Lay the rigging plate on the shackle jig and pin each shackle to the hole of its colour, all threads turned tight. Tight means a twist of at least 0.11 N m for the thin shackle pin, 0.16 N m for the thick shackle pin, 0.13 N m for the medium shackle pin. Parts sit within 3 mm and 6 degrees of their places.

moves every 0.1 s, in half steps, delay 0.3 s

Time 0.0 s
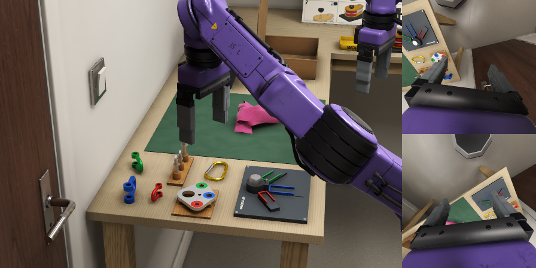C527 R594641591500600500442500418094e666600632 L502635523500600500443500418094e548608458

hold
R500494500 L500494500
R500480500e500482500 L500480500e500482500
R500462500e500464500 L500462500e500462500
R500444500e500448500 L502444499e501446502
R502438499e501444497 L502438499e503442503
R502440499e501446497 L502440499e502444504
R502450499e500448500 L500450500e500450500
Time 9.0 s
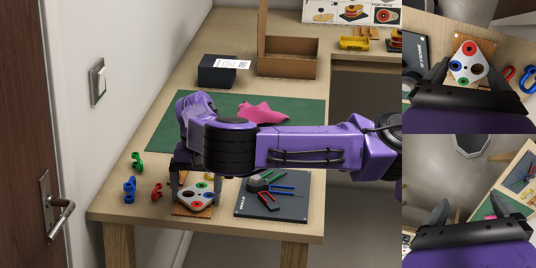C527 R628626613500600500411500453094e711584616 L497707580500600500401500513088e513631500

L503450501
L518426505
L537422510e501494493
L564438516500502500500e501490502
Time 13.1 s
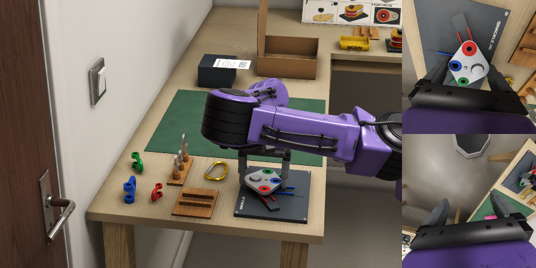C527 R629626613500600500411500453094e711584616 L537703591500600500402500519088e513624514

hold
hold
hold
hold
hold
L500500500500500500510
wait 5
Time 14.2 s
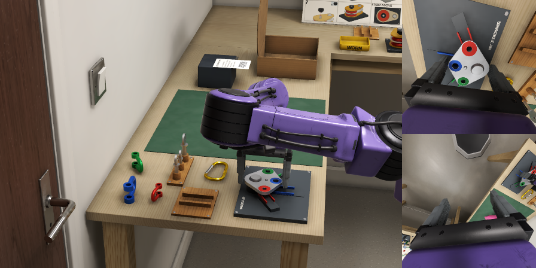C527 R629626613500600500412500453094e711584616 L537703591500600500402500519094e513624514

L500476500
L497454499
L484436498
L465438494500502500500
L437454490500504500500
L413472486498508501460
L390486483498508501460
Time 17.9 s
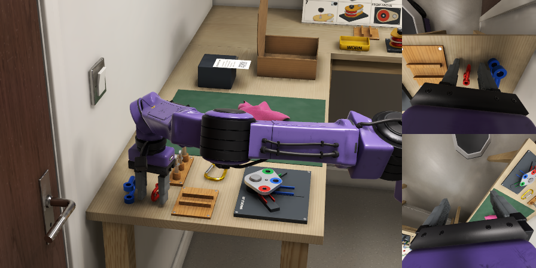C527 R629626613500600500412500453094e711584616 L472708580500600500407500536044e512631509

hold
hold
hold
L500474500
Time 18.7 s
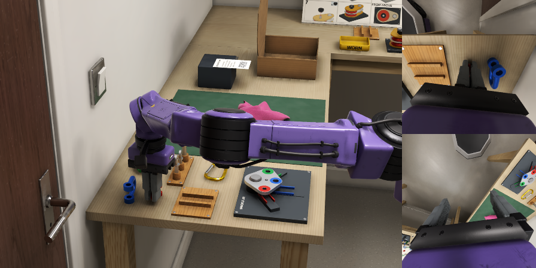C527 R628626613500600500412500453094e711584616 L472706581500600500407500536008e512631509

L575444482499478498500
L603472475499468498500
L620490469499464498500
L632498467499460498500
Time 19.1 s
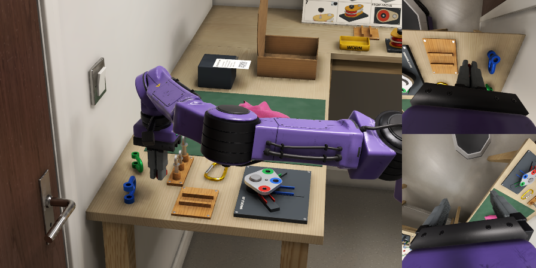C527 R629626613500600500411500453094e711584616 L479690579499600501404499529008e513628502

L638500466498460496500
L640500465498458496500
L642502464498458496500
L640502465499458498500
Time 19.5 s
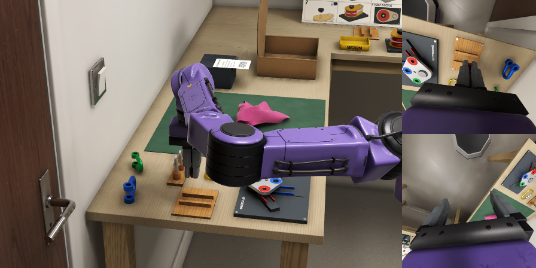C527 R628626613500600500412500453094e711584616 L501689574499600501400499507008e515632490

L638502466499458498500
L623506468497462499500
L608514472499468498500
L581532480498476496500
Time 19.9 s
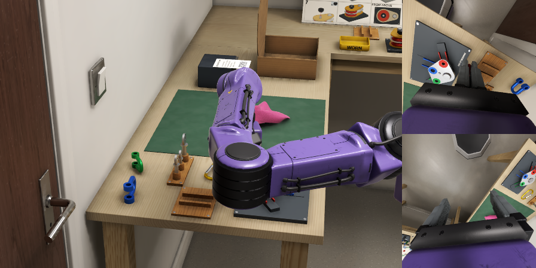C527 R629626613500600500411500453094e711584616 L526689568499600501402499481008e517637484

L557550486499484498500
L531558491499490498500
L514554496
L504536498
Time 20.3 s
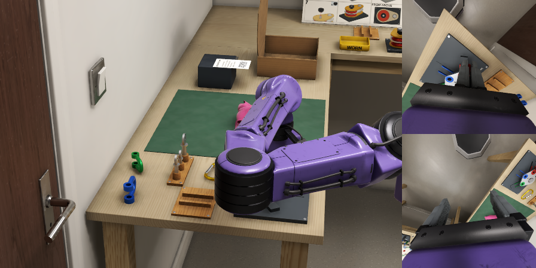C527 R629626613500600500412500453094e711584616 L541694564499600500406499465008e517638484

hold
hold
hold
hold
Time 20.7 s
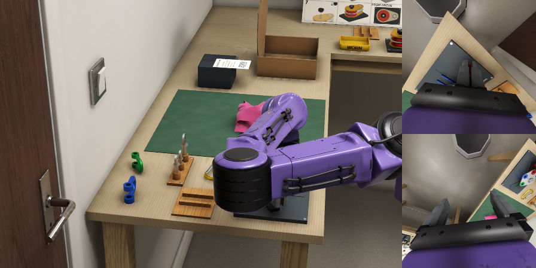C527 R628626613500600500412500453094e711584616 L543701564500600500407500463008e517639484

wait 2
L499506507
L496510515
L492510526
L488506532
L487502536
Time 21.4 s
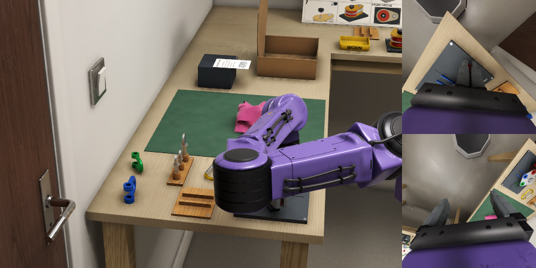C527 R629626613500600500412500453094e711584616 L543702564500600500407500463008e516637486

L488500533
L490500528e492490527
L493500518e496496517
L496500511
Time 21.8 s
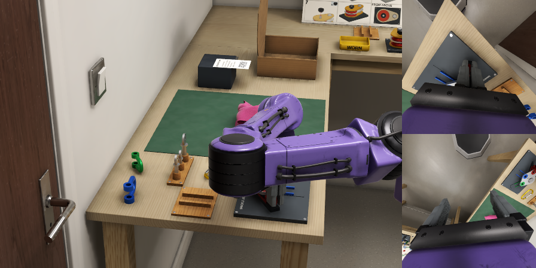C527 R628626613500600500411500453094e711584616 L541703570500600500407500463008e514633492

hold
hold
L500500500500500500522
hold
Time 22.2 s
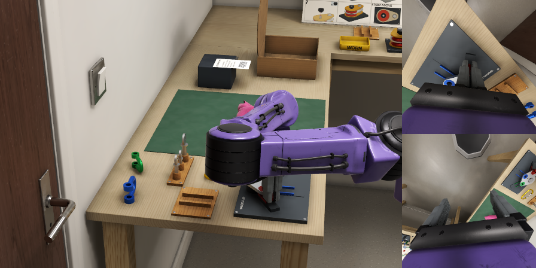C527 R629626613500600500412500453094e711584616 L540703573500600500407500463008e514632495

hold
hold
hold
hold
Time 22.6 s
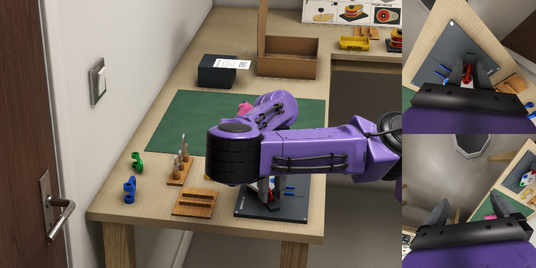C527 R629626613500600500412500453094e711584616 L540703573500600500407500464030e514632495

L500474500
L496450502
L481430506500504500500
L463434510500508500500
L434450518500512500500
L410470524500516500514
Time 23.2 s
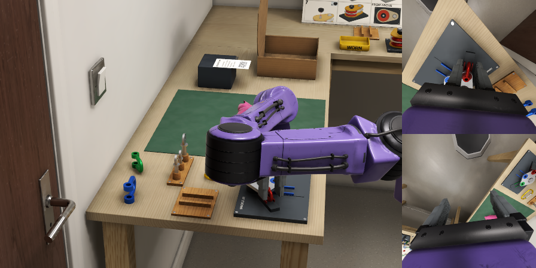C527 R628626613500600500411500453094e711584616 L539698573500600500407500463030e514631494

L385484533498520501500
L372488536500524500500
L364488538500524500500
L359488537501524502500
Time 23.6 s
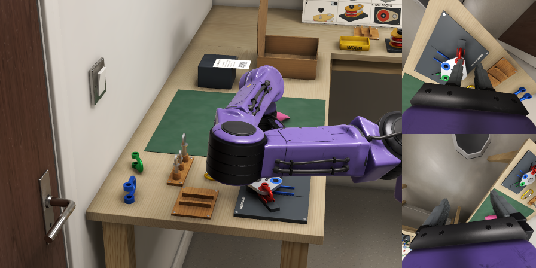C527 R629626613500600500411500453094e711584616 L530690575500600500405500469035e514630493

L359488537501524502500e494484551
L359488537501526502500e494486561
L359490537501526502500e496486571
L361490537501526502500e499486583
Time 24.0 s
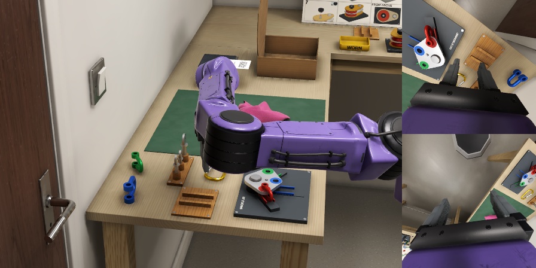C527 R629626613500600500412500453094e711584616 L503687583501600500401501485044e513626501

L369490535502524504500e502494589
L383492532502522504500e506502589
L406506526502516504500e507512582
L428524520502512504500
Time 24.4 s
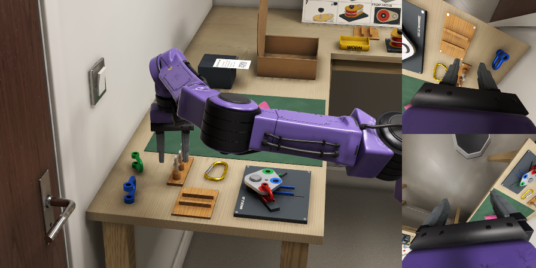C527 R628626613500600500411500453094e711584616 L481685588501600500400501499044e513624511

L457542512
L478546505
L494536501
hold
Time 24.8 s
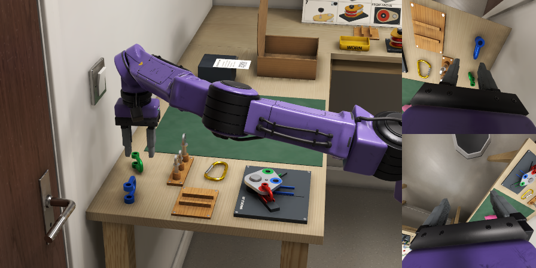C527 R629626613500600500411500453094e711584616 L462687593501600500401501511044e514627528

hold
L501500502500500500500
hold
hold
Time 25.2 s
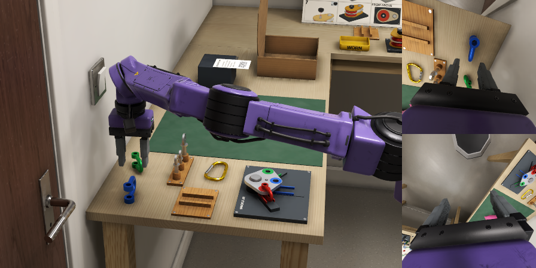C527 R628626613500600500412500453094e711584616 L461692593500600500401500512044e514628529

hold
L496526500
L494552501
L494570501
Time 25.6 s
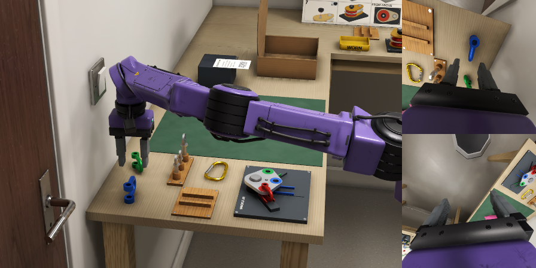C527 R629626613500600500411500453094e711584616 L461692594500600500401500512044e514628529

L496564502
L498542501
hold
L500504500
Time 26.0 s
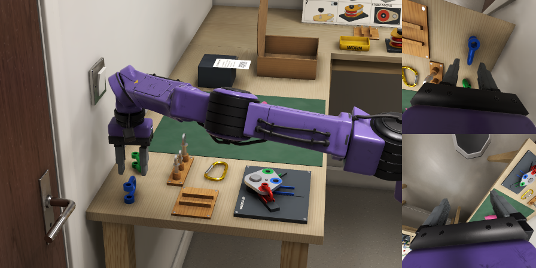C527 R629626613500600500412500453094e711584616 L460701594500600500401500512044e514632532

hold
L500500500500500500460
L500500500500500500460
L500498500500500500460
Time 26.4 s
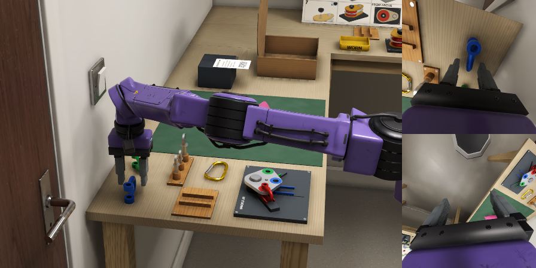C527 R629626613500600500411500453094e711584616 L460705594500600500401500512044e514633532

L500498500500500500489
hold
hold
hold
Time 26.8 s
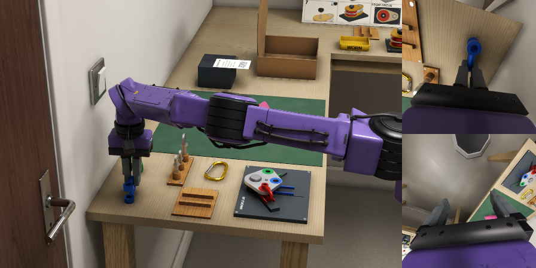C527 R628626613500600500411500453094e711584616 L459705594500600500401500512012e515633532

hold
L502498499
L502496499
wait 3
L501470502
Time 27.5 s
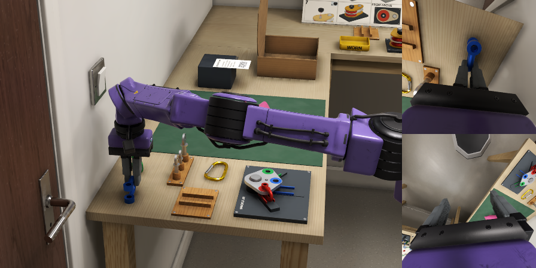C527 R628626613500600500412500453094e711584616 L460705594500600500401500512012e514633532

L501440502
L503404501e499468487
L510388498500504500500
L529390496500512500500
L554408494500524500500
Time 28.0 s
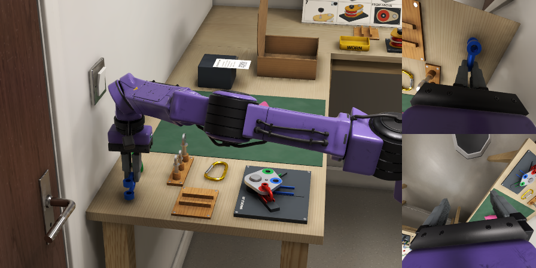C527 R628626613500600500411500453094e711584616 L460699594500600500401500512012e514630531

L586442491499536498500
L611470489499548498500
L630490489497556499500e494502426
L642498486497562499500e495508434
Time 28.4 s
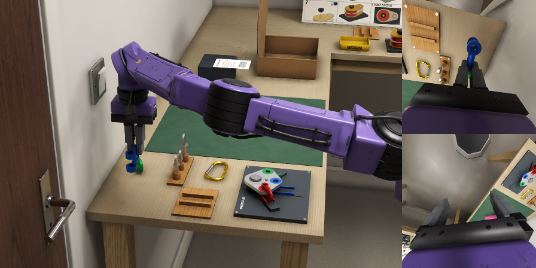C527 R628626613500600500412500453094e711584616 L465681594499600501402499520012e514623522

L649500487499564498500e498512444
L651500486499566498500e500508454
L653500486499566498500e500510470
L653498486497566499500
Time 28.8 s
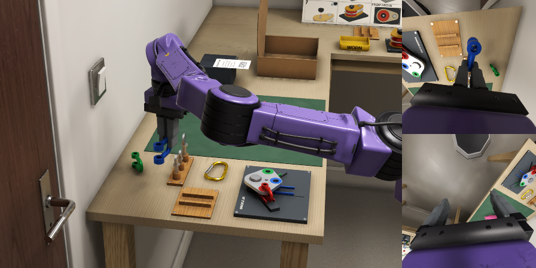C527 R628626613500600500411500453094e711584616 L488679592499600500414499552012e513624510

L651500486497566499500
L651500486499566498500
L651500486499564498500
L653500486499564498500
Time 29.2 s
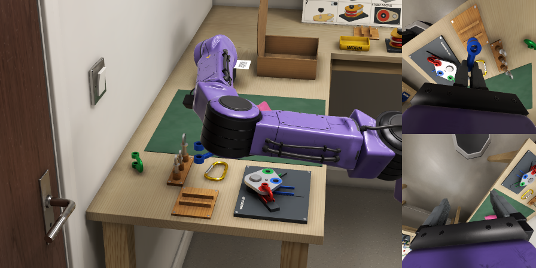C527 R628626613500600500411500453094e711584616 L514678589499600500441499581012e513625505

L651500486499564498500
L647502486499564498500e505480550
L634510487499558498500e506484559
L617524488499552498500e504494559
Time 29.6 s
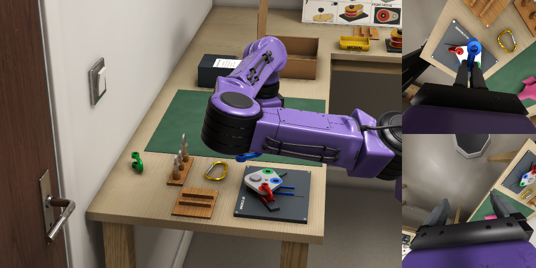C527 R628626613500600500411500453094e711584616 L537678588500600500472499596012e513623507

L586544491499538498500
L556560493499524498500
L527570497499512498500
L512572497
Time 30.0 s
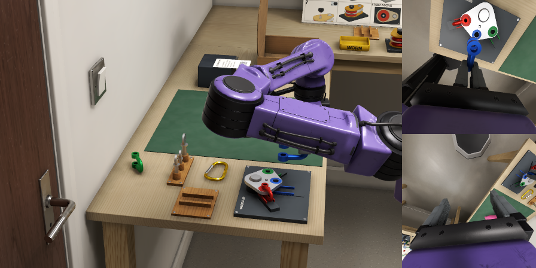C527 R629626613500600500411500453094e711584616 L563681586500600500511500599012e514620519

L504566498
L502558499
L502538499
hold
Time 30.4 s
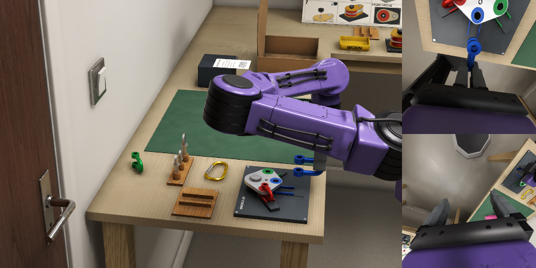C527 R628626613500600500412500453094e711584616 L568693585501600499518501598012e514624523

hold
hold
hold
hold
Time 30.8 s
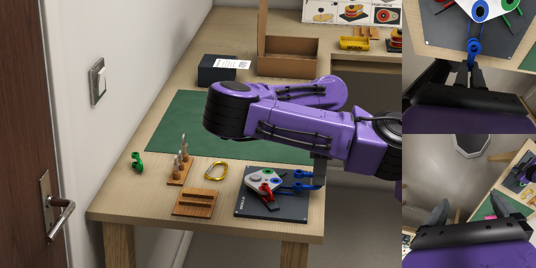C527 R629626613500600500412500453094e711584616 L568699585501600499518500598012e513626524

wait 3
L500500500
hold
hold
L496508500
L489514500501500502500
L477514503
L467506505
L461500506e493516475
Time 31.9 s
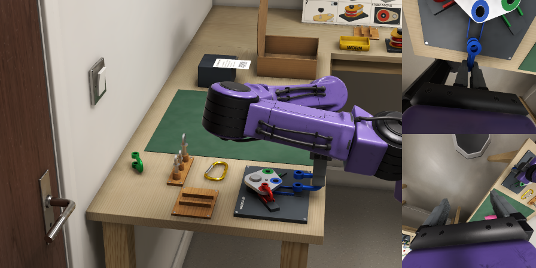C527 R629626613500600500412500453094e711584616 L568701585501600499518500598012e513626524

L459500507e493514475
L459500507
L462500508
L470500507
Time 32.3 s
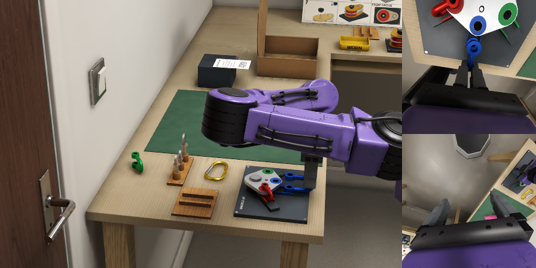C527 R629626613500600500412500453094e711584616 L562702586500600500518500598012e512629520

L480500504
L487500501
hold
hold
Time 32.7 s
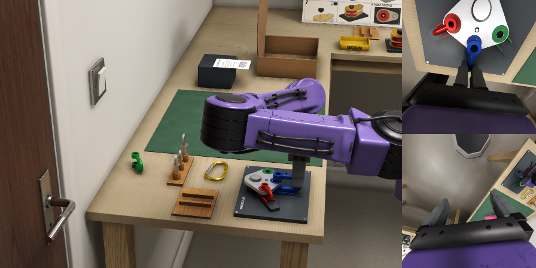C527 R628626613500600500411500453094e711584616 L556702587500600500518500598012e512629518

hold
hold
L500500500500500500500
hold
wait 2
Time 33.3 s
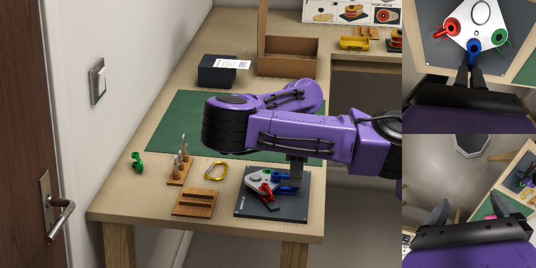C527 R629626613500600500411500453094e711584616 L556702587501600500519500598012e512629517

L498500501500500500522
hold
hold
hold
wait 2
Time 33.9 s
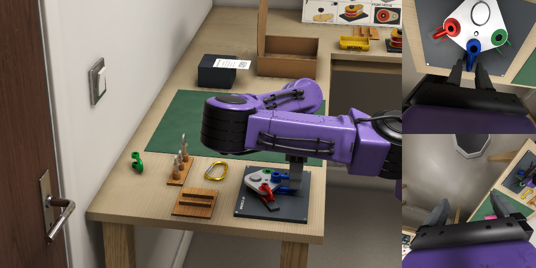C527 R629626613500600500412500453094e711584616 L555702587501600500519500598034e512629517

L500472500
L498444501
L486416504501504502500
L473410508499510503500
L444426516500518504500
L416450523499526507500
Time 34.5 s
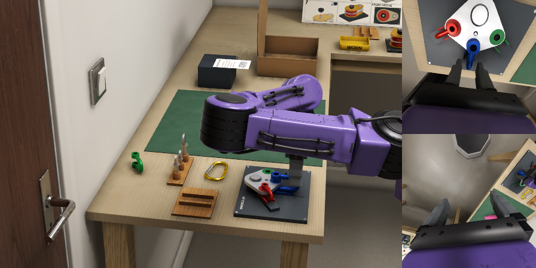C527 R628626613500600500412500453094e711584616 L555696587501600500519500598034e512626516

L387478532500534511500e498514490
L370490537501540513503
L361498541504542514500
L356500541504544514500
